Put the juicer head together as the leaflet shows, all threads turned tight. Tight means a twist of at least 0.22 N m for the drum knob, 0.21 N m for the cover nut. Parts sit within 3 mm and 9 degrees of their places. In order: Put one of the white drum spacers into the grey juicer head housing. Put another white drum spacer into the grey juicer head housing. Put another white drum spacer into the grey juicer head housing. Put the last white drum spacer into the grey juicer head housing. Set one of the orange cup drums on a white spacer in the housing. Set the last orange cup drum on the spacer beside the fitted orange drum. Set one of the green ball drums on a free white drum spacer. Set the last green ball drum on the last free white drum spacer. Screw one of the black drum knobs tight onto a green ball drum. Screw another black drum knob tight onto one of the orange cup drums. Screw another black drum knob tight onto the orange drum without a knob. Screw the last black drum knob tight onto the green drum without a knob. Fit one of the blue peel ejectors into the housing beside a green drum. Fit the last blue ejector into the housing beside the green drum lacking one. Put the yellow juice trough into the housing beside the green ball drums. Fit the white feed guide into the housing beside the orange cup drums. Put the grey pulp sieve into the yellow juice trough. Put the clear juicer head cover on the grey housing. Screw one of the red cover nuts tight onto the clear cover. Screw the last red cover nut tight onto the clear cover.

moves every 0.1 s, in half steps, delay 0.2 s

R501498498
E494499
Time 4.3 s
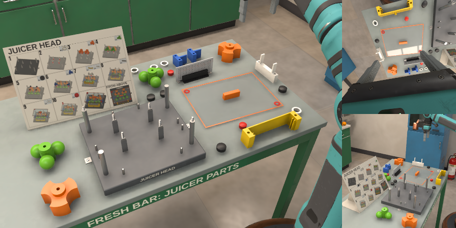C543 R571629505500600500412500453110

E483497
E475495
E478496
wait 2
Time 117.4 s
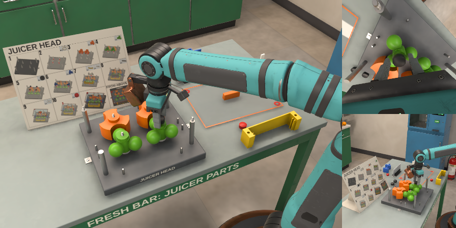C543 R492693450500600500483500401049

R502498498500372500500
R501498498500372500500
R501498498500372500500
R501498499500372500500
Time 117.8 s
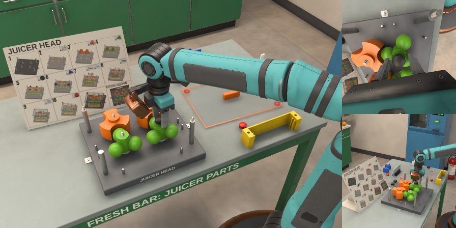C543 R492693450500600500560500420049

R502498499500372500500
R502496499500372500500
R502498500500370500500
R502498500500412500478
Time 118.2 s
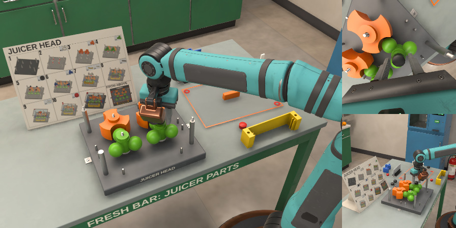C543 R492693450500600500599500489049

R502498498500498500500
R503498499500576500500
R504498499500618500500
R504498499500630500500
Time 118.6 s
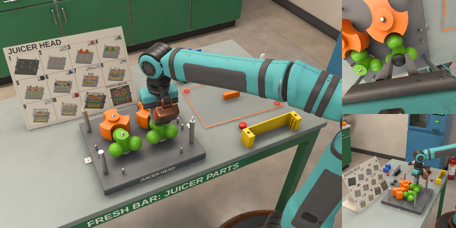C543 R492693450499600500597501525033

R504498498500632500500
R504498499500632500500
R504498498498630501500
R504498499498630501500
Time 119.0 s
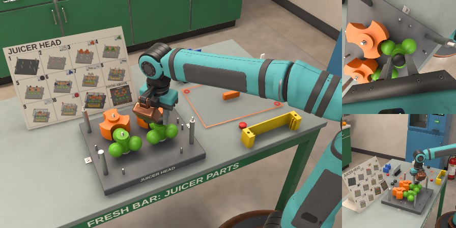C543 R492693450499600500586501448032

R504498498499630501500
R505498499498630499500
R504498499498632499500
R504498498498632500500
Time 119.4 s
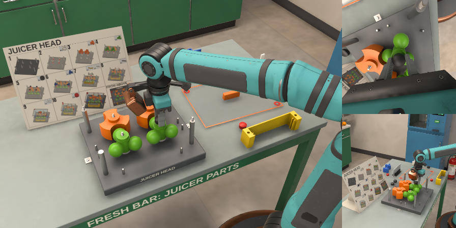C543 R492693450499600500522500402032

R504498498498632500500
R504498499498630501500
R504498498498630501500
R504498499498630501500
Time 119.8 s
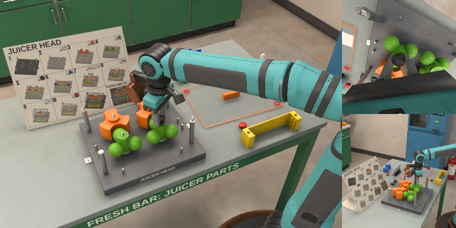C543 R492693450499600501443500417032

R504498498497630500500
R504498497497630501500
R505498497498632501500
R504498498500632502500
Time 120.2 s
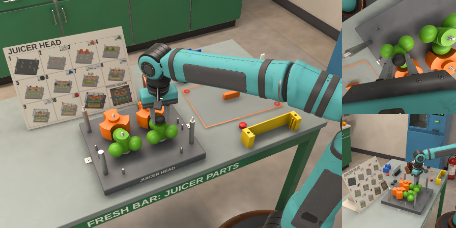C543 R492693450500600500401500484032

R504498497500632500500
R504498499500630500500
R503498498500630500500
R504498499500630500500
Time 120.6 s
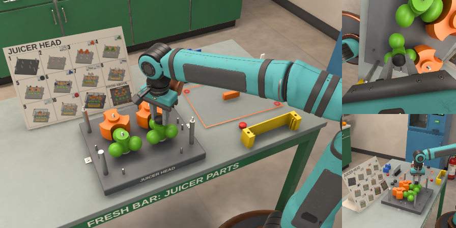C543 R492693450500600500421500561032

R504498498499632502500
R503498497499624502500
R504498499500586500500
hold
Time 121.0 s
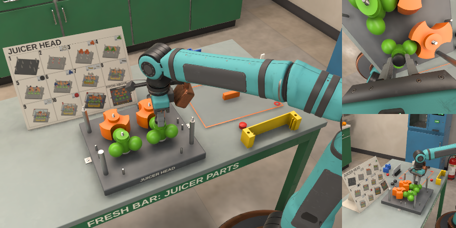C543 R492693450499600500490500599032

hold
hold
R504498497500502500500
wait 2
R502498500500500500500
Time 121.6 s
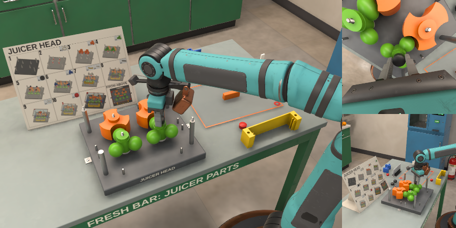C543 R492693450499600500517500599032

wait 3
R504498499500456500516
R504498497500412500500
R504498498500380500500
R502496498500372500500
R502496499502370501500
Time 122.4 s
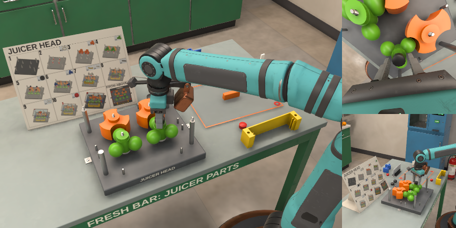C543 R492693450499600500493500600048

R501498498502370501500
R501498498503372500500
R502498499502372499500
R502498499502372499500
